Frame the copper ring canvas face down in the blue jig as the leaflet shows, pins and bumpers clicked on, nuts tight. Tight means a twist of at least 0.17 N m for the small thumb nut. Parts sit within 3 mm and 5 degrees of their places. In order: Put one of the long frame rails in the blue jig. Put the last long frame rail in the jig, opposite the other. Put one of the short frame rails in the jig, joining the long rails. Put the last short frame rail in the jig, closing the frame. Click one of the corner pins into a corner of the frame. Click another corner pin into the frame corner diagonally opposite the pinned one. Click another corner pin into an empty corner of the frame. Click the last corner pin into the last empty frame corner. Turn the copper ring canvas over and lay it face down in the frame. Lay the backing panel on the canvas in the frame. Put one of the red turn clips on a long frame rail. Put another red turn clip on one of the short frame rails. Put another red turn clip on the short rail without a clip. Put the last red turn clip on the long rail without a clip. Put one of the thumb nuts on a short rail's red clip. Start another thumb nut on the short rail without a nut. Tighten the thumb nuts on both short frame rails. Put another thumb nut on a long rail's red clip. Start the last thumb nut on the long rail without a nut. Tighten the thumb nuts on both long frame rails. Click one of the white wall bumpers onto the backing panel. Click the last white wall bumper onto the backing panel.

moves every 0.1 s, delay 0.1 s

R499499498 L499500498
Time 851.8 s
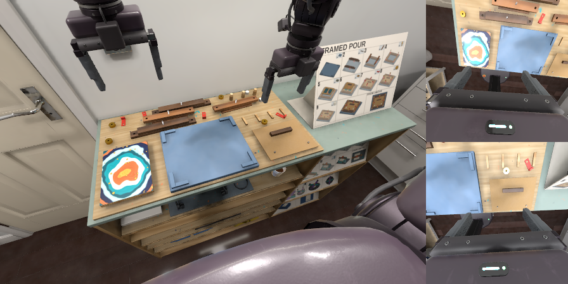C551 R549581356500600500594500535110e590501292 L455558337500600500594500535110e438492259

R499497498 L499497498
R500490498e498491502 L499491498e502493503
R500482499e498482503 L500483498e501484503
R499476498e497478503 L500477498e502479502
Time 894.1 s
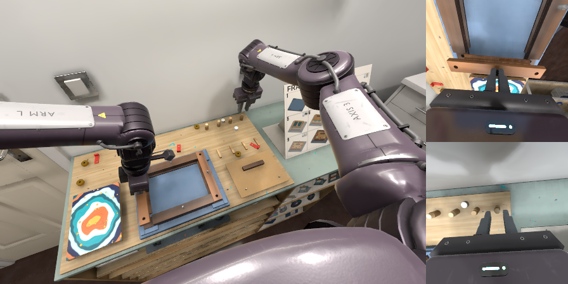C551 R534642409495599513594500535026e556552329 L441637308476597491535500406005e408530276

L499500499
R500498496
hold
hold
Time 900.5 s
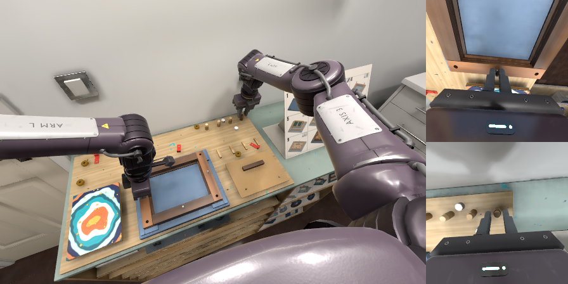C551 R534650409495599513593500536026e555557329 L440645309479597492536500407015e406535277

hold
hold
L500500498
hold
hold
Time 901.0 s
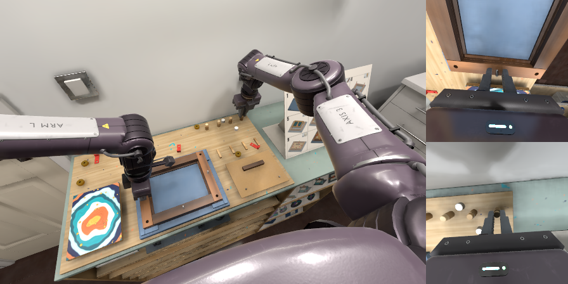C551 R534650409495599513593500536012e555557329 L440645309479597492536501407022e407535277

hold
R500493497 L500488499
R500487497 L498476498e498485494
R500484496 L490473495501500499500e490482487
R500483496 L479478491501500497500e479487480
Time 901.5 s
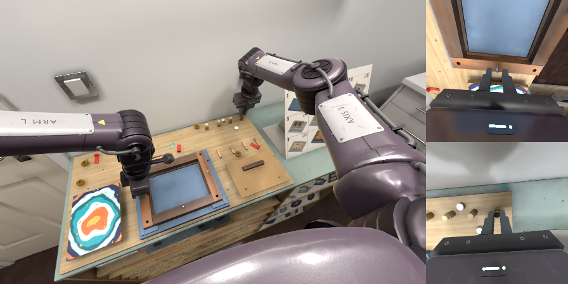C551 R534647409495599513593500535012e556555329 L440640308479597493536501407022e406532275

R499477496 L465487488501500496500e468492471
R498472495 L454496485502500495500e462497463
R495473485500498500500 L450500482502500494500e462501458
R493476474500496499500e524478495 L451500482502500494500e465505455
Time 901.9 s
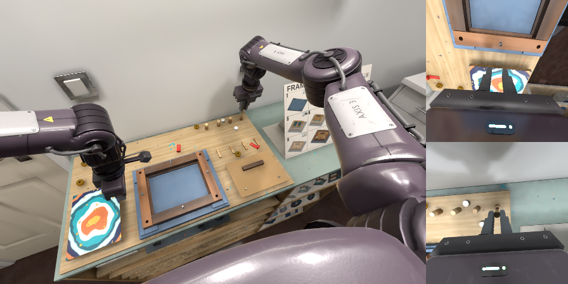C551 R534638408495599513593500536012e558549328 L426634304484599495536501407022e392528262

R490485459499493499500e531481492 L452499483502501494500e467514452
R486494448499490500500e533489490 L452499482502501495500e471517451
R483498445499489500500e531496489 L452500483502500495500
R482499445499489500500e523497491 L455500485502500495500e484518459
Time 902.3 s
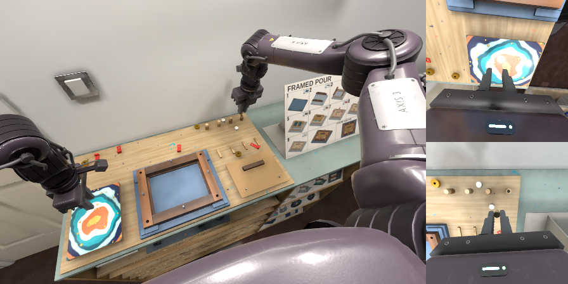C551 R530631393495599513589499545012e575541325 L405635297494600498535500406022e377532240

R482500445499489500500e519496491 L465502488501500496500
R483501445499489500500 L477504491501500498500
R484501445499489500500 L489502496
R484500445499489501500
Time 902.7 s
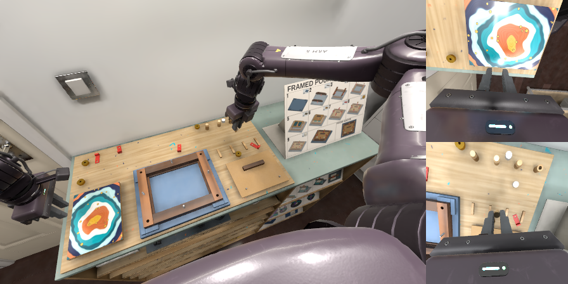C551 R522631369493599511581499559012e585540320 L390636292500600500535500406022e373538226

R484500445499489501500
R484500445499489500500e500498500
R483500445500489500500e495496502
R482499445500489500500e492497504 L500500499
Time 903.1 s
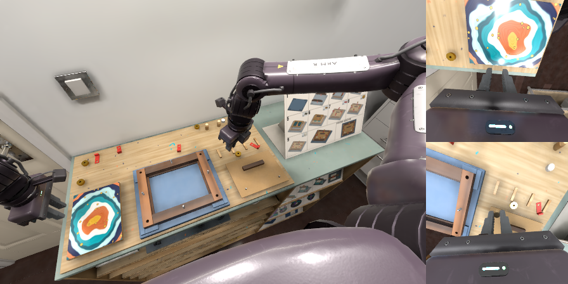C551 R514632345491599509570500572012e588540318 L388636292500600500535500406022e372538225

R483500445499489500500e490498506
R484500446499490501500e484500508
R486500450500491501500e481500509
R488502456500491501500e479500509
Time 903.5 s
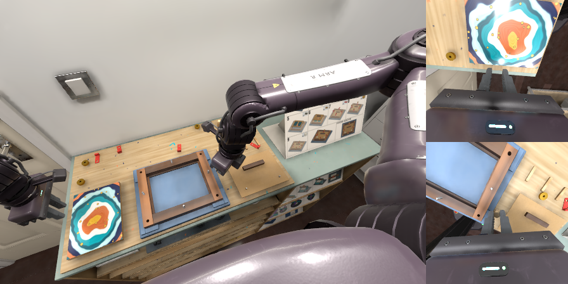C551 R507632321489599508557500582012e584539321 L388636292500600500535500406022e372538225

R492509471500494500500e481502508
R496513487
R500510495499499500500
hold
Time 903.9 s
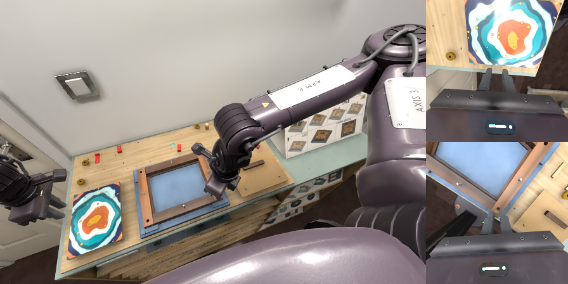C551 R503635308488599507550500587012e576540325 L388636292500600500535500406022e373538226

hold
hold
hold
hold
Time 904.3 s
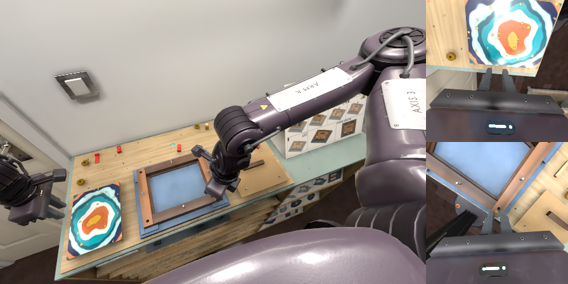C551 R503636308488599506549500587012e576540324 L388636292500600500535500406022e372538225

R501500501 L501499500
R502500502 L502499500
L503499500
hold
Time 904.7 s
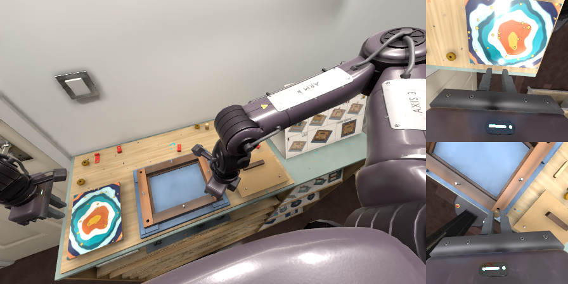C551 R503636308488599506549500587012e577540324 L389636292500600500535500406022e372538226

L501499499
hold
R501501500
R501507500501500501500
R502513500
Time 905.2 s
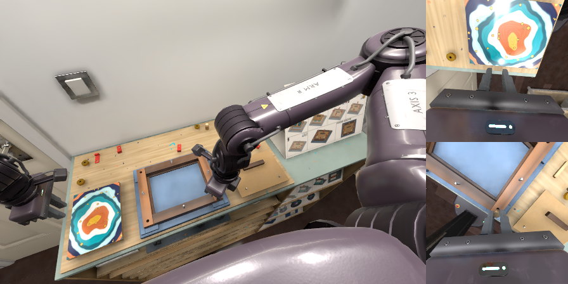C551 R503636309488599506549500587012e577541324 L389636292500600500535500406022e372538226

R502513500
R502509500
hold
R501501499
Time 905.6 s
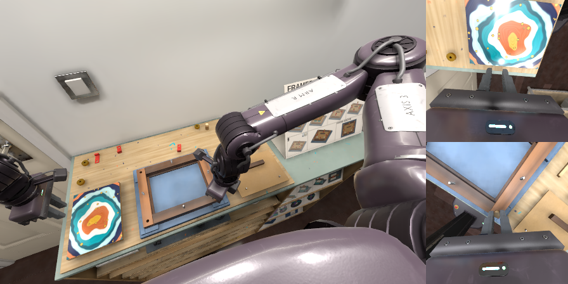C551 R503641309487599507549500587012e577544325 L389636292500600500535500406022e372538226

hold
hold
R501505499
R501510498500500500510
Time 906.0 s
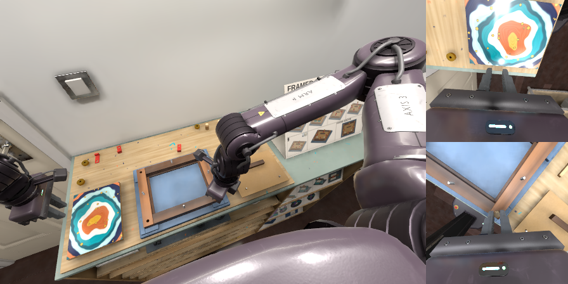C551 R503641309487599507549500587012e577544325 L389636292500600500535500406022e372538226

R502508498500500500508
R502504499
hold
hold
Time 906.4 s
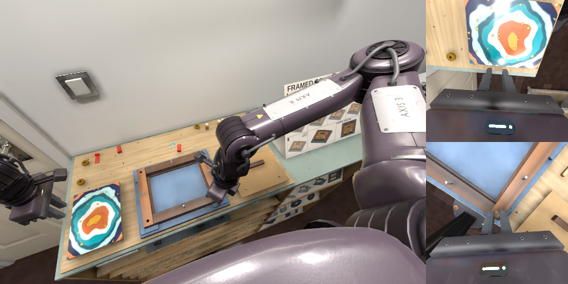C551 R503644309487599507549500587017e576545325 L389636292500600500535500406022e372538226

hold
R501498499
R501491499499500499500
R500486499498500497500
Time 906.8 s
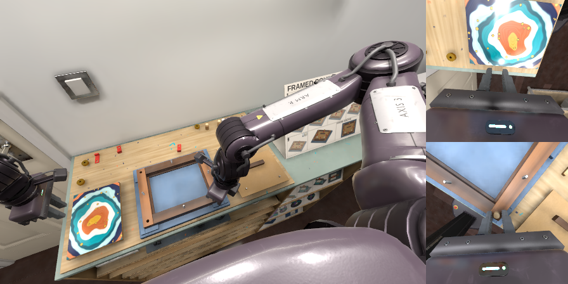C551 R503644309487599507549500587020e576546325 L389636292500600500535500406022e372538226

R500490500496500492500
R500496500495500489500
R501499499496500492500
hold
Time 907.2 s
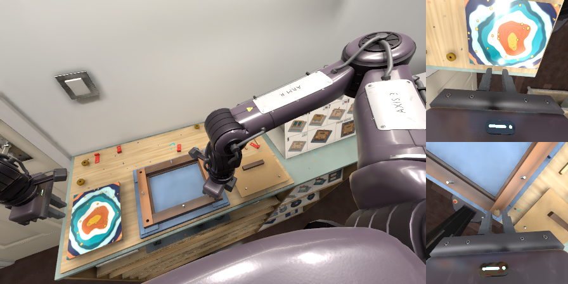C551 R503640309498600502549500587020e569542327 L389636292500600500535500406022e372538226

hold
R502499499500500501480 L503498499500500500500
hold
R501500500500500500500
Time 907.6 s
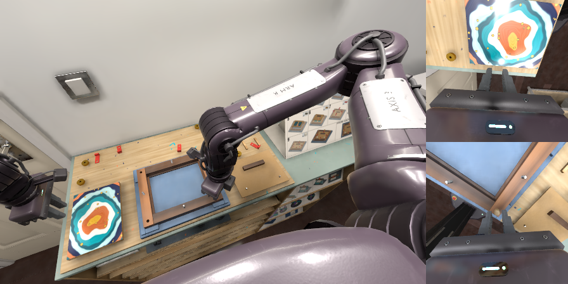C551 R503640309500600500549500587020e568542327 L389636292500600500535500406022e372538226

hold
hold
hold
R501500499
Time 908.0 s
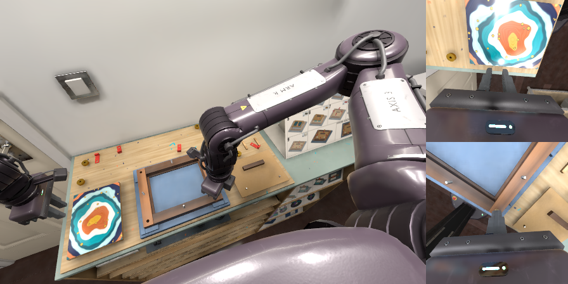C551 R503640309500600500549500587000e568542327 L389636292500600500535500406022e373538226

R501504499
R501508499e495501501 L501499499
R501509499
R501509500
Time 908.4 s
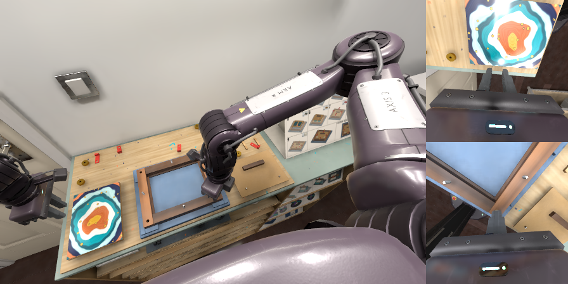C551 R503642309500600500549500587000e567543327 L389636292500600500535500406022e372538226

R501513500
R501513500
R501512500
R501510500
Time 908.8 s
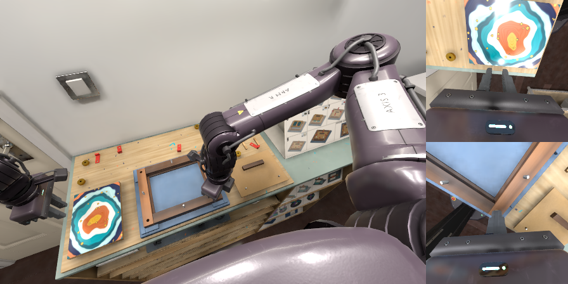C551 R503644310500600500549500587000e567544329 L389636293500600500535500406022e372538227

R501503500
R501494499
R501486499
R501481498
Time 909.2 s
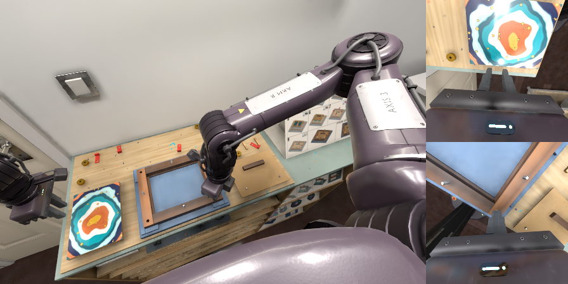C551 R503642309500600500549500587000e568543327 L389636293500600500535500406022e373538226

R502487498
hold
hold
hold
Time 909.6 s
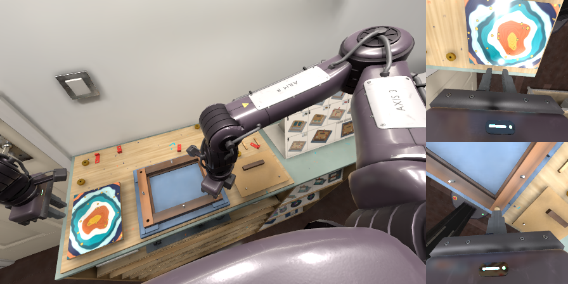C551 R503638309500600500549500587000e569541327 L389636293500600500535500406022e372538226

hold
hold
hold
hold
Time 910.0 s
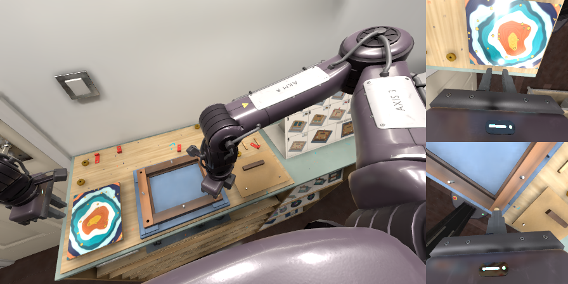C551 R503638309500600500549500587000e569541327 L389636292500600500535500406022e373538226

R501500499
R501500499
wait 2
R501487502 L511501491507505495514e495514474
R500477509501501500526e505481496 L521503483513509490500e492530448
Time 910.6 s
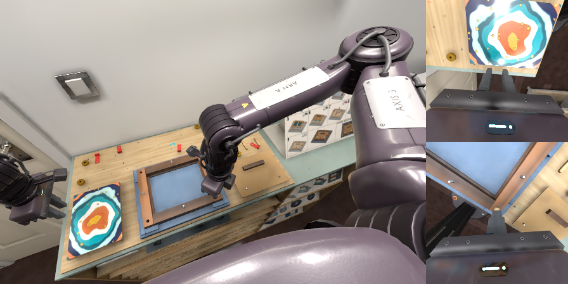C551 R503638309500600500549500587000e569541327 L389636292500600500535500406022e373538226

R497481526501502501500e505483495 L526504477518511488500e499536434
R494492545501503502500e505494497 L527504476520512487500
R494499557502503502500e501501500 L528503478521512488500
R494500561502503502500e496502502 L529503479521512489500
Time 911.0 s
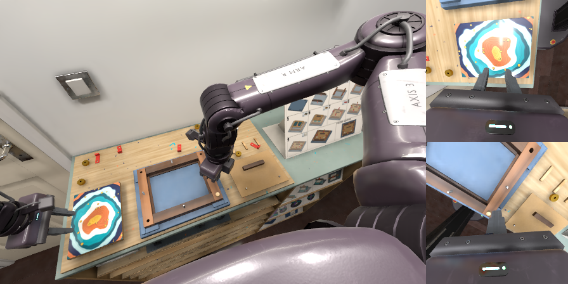C551 R502631321499600501552500586000e571535326 L399638284519596523521519404036e373552199

R494500561502503503500e492500502 L529503479523511491500
R494500560502504503500 L528503477524508494500
R493499558502504503500 L524504478525501500500
R493499558503504502500 L519507480525495506500
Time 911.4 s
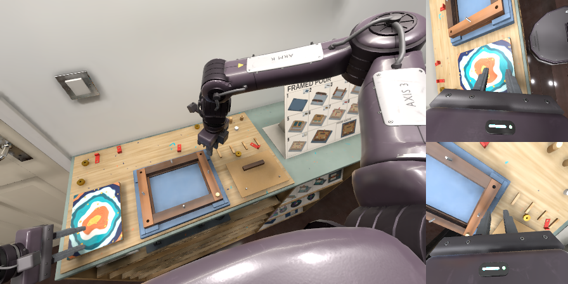C551 R499631347495600503556500583026e569536326 L411639275536580549511548413036e388562169

R493499559503503502500 L514507485521490510500e548493462
R494500557502503503500 L508507490517487511500e527483480
R495501544502503502500 L501505494512489509500e484466508
R496501528 L500503496508493506500e450460536
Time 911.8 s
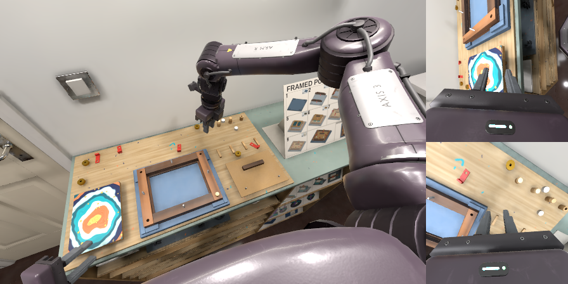C551 R495631374492599506560500580026e558539329 L417643269519563575513575435036e407559152

R496500520501501501500 L502502498506495504500e448475546
R497500519501501501500 L501502498506494503500e458493545
R499499518501501501500 L502501497506494503500e464504546
R499501517501501501500 L503501497507493505500e463515552
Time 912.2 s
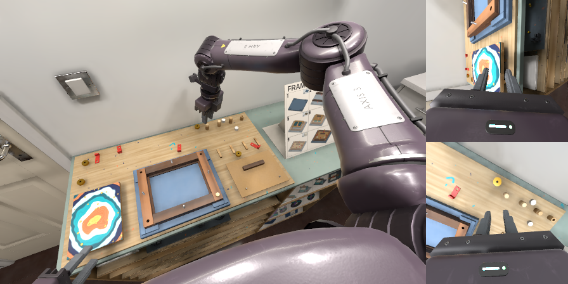C551 R494632385491599507562500579026e552540329 L417644267507556582513581443036e389547167

R500508515501501501500 L502502498509492506500
R499513513501501501500 L501502498511490506500
R500513511 L501502498510491506500e488553551
R500509505 L502501499508493504500e499539523
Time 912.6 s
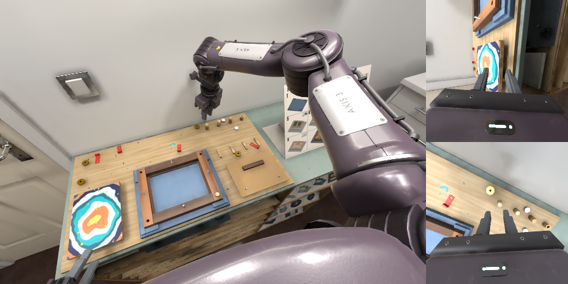C551 R493635392490599509563500578026e545544329 L417645265493546589512589455036e375559191

R501506500 L502500499506494503500e504526503
R503505498 L503500498505496503500e507520493
R503505498 L503500499505496502500e509516486
R502506499 L501500499504496502500e511514483
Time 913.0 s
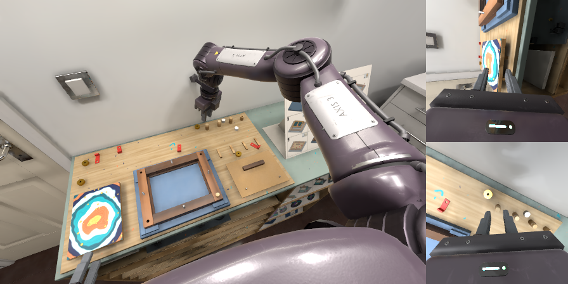C551 R492639394490599509563500578026e543547329 L418646265483537592511593465036e376573195

R501506500 L500501498504496503500e511513482
R501506499 L500501498505496503500e512513481
R501504499 L500501498507495503500e518518477
L501501497510492505500e527525470
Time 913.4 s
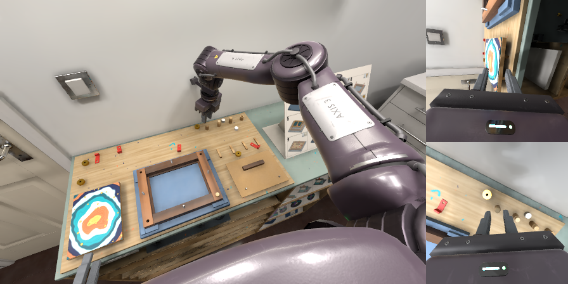C551 R492641394490599509563500578026e542548329 L417646265476529593510596472036e381579187

L500501496510491506500e532526470
L499500496506494504500e521515482
L500500498
hold
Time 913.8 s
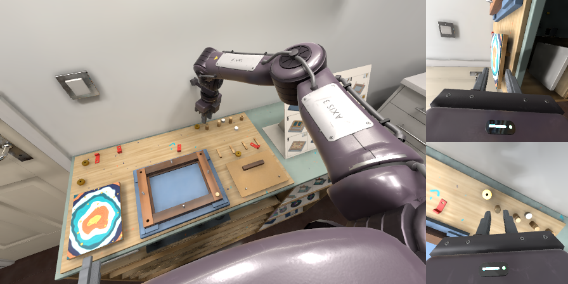C551 R492642394489599509563500578026e542549330 L417647264465516592505599485036e392588176

hold
R501508499
R502515499
R502517499
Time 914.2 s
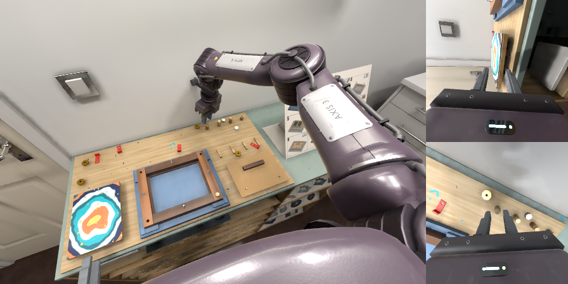C551 R493643394490599509563500577026e542550329 L417647263465516592505599485036e393588176

R501515499
R501508499
hold
R501499499
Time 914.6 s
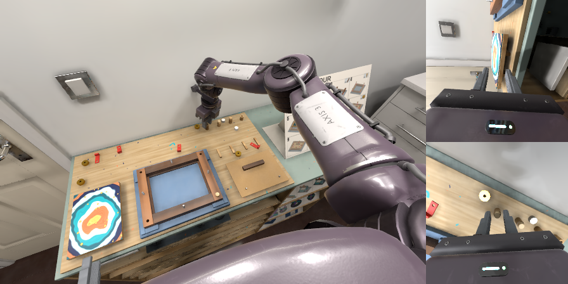C551 R493650394490599509563500578026e540554329 L417647263465516592505599485036e392588176

R501499498500501500474
hold
hold
hold
